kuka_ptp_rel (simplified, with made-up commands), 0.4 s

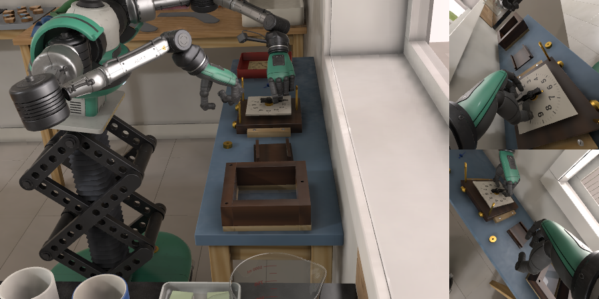R joints 98 88 -78 135 82 -63 25, 423 -236 993, 0 0 -100, 91 42 0, 20, tips 16 23 106, 17 71 108, 6 44 74, -10 40 66, -21 39 60. L joints 103 27 -102 77 123 -54 -49, 553 -5 910, 1 0 -100, -5 100 0, 15, tips 17 -25 107, 17 -67 108, 6 -43 71, -10 -40 63, -22 -39 58. Torso joints 220. Base. Camera 562 -1502 1552, -10 88 -47, 99 8 -7

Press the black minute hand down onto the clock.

R: GRIP(19.9)
L: PTP_REL {A1 0.25, A2 0.23, A3 0.11, A4 0.33, A5 -0.03, A6 -0.18, A7 0.23}
L: GRIP(17.5)
L: SET_middle({middle_x 0.0, middle_y 0.1, middle_z 2.4})
L: SET_ring({ring_x 0.0, ring_y 0.1, ring_z 1.5})
L: SET_little({little_x -0.2, little_y 0.0, little_z 1.0})
